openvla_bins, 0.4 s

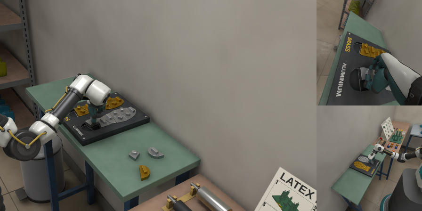R -271 61 1430, -8 84 54, -23 -55 81, 7, tips 18 30 107, 18 60 109, 7 45 62, -10 42 56, -22 42 51. Base. Camera 829, 7 -86 -50

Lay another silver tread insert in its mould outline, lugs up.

127 131 133 128 128 128 0 128 128 128 128 128 128 128 128 128 128 128 128 128 128 128 128 128 128
